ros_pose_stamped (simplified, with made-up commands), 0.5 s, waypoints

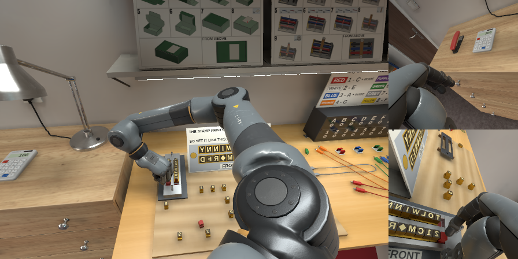R 457 -313 947, 0 0 -100, -94 -35 0, 8, tips 17 29 124, 25 64 125, 6 43 75, -13 40 67. L 570 208 1182, 0 0 -100, -100 0 0, 96, tips 17 13 122, 29 -106 123, 6 -107 125, -18 -107 121. Base. Head -51 38. Camera 105 -67 1492, 50 -61 -61, -78 -63 0
right_pose: {position: {x: 0.4575, y: -0.3130, z: 0.9471}, orientation: {x: 0.820, y: -0.572, z: 0.002, w: 0.000}}
right_gripper: {position: 0.0084}
right_thumb: {thumb_x: 0.0167, thumb_y: 0.0286, thumb_z: 0.1239}
right_index: {index_x: 0.0250, index_y: 0.0637, index_z: 0.1253}
right_middle: {middle_x: 0.0056, middle_y: 0.0433, middle_z: 0.0747}
right_ring: {ring_x: -0.0131, ring_y: 0.0402, ring_z: 0.0667}
left_pose: {position: {x: 0.5697, y: 0.2083, z: 1.1823}, orientation: {x: 0.707, y: -0.708, z: -0.001, w: 0.000}}
left_gripper: {position: 0.0960}
left_thumb: {thumb_x: 0.0169, thumb_y: 0.0126, thumb_z: 0.1220}
left_index: {index_x: 0.0291, index_y: -0.1060, index_z: 0.1235}
left_middle: {middle_x: 0.0056, middle_y: -0.1069, middle_z: 0.1246}
left_ring: {ring_x: -0.0180, ring_y: -0.1070, ring_z: 0.1210}
base: {forward: 0.0000, left: 0.0000, turn_left: 0.000}
head: {pan: -0.888, tilt: 0.656}

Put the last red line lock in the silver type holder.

right_pose: {position: {x: 0.3837, y: -0.3027, z: 0.9633}, orientation: {x: 0.656, y: -0.755, z: -0.001, w: 0.001}}
right_gripper: {position: 0.0091}
right_thumb: {thumb_x: 0.0169, thumb_y: 0.0282, thumb_z: 0.1242}
right_index: {index_x: 0.0250, index_y: 0.0643, index_z: 0.1253}
right_middle: {middle_x: 0.0056, middle_y: 0.0433, middle_z: 0.0749}
right_ring: {ring_x: -0.0133, ring_y: 0.0402, ring_z: 0.0659}
left_pose: {position: {x: 0.5691, y: 0.2084, z: 1.1825}, orientation: {x: 0.707, y: -0.708, z: 0.000, w: 0.000}}
head: {pan: -0.886, tilt: 0.656}
